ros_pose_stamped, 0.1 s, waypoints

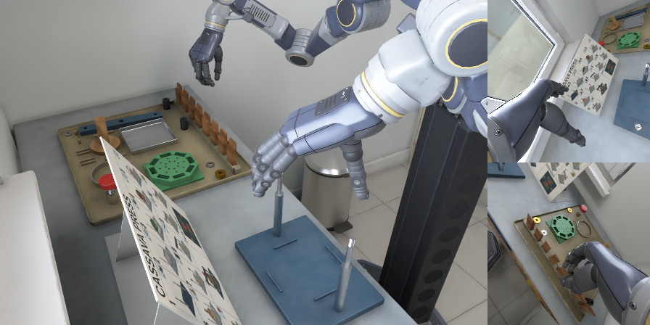R 425 -392 181, -13 -10 -99, 78 61 -17, 16, tips 15 31 125, 24 62 125, 6 62 126, -10 40 66, -21 39 59. L 446 373 392, 0 0 -100, -88 48 0, 96, tips 15 12 123, 21 -106 124, 4 -106 125, -13 -107 122, -28 -104 102. Base. Camera 630 752 725, -20 -78 -59, -97 25 -1
right_pose: {position: {x: 0.4251, y: -0.3919, z: 0.1808}, orientation: {x: -0.436, y: -0.896, z: 0.076, w: 0.036}}
right_gripper: {position: 0.0161}
right_thumb: {thumb_x: 0.0152, thumb_y: 0.0309, thumb_z: 0.1246}
right_index: {index_x: 0.0238, index_y: 0.0619, index_z: 0.1250}
right_middle: {middle_x: 0.0060, middle_y: 0.0622, middle_z: 0.1256}
right_ring: {ring_x: -0.0101, ring_y: 0.0398, ring_z: 0.0662}
right_little: {little_x: -0.0211, little_y: 0.0394, little_z: 0.0592}
left_pose: {position: {x: 0.4460, y: 0.3726, z: 0.3920}, orientation: {x: 0.510, y: -0.860, z: -0.002, w: 0.001}}
left_gripper: {position: 0.0960}
left_thumb: {thumb_x: 0.0150, thumb_y: 0.0120, thumb_z: 0.1231}
left_index: {index_x: 0.0211, index_y: -0.1057, index_z: 0.1242}
left_middle: {middle_x: 0.0040, middle_y: -0.1062, middle_z: 0.1253}
left_ring: {ring_x: -0.0125, ring_y: -0.1069, ring_z: 0.1215}
left_little: {little_x: -0.0281, little_y: -0.1044, little_z: 0.1022}
base: {forward: 0.0000, left: 0.0000, turn_left: 0.000}

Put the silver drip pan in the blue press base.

right_pose: {position: {x: 0.4262, y: -0.3913, z: 0.1805}, orientation: {x: -0.441, y: -0.893, z: 0.079, w: 0.039}}
right_thumb: {thumb_x: 0.0152, thumb_y: 0.0311, thumb_z: 0.1245}
right_index: {index_x: 0.0238, index_y: 0.0624, index_z: 0.1248}
right_ring: {ring_x: -0.0102, ring_y: 0.0399, ring_z: 0.0659}
right_little: {little_x: -0.0208, little_y: 0.0394, little_z: 0.0592}
left_pose: {position: {x: 0.4459, y: 0.3730, z: 0.3919}, orientation: {x: 0.510, y: -0.860, z: 0.003, w: 0.000}}
base: {forward: -0.0001, left: -0.0001, turn_left: 0.000}
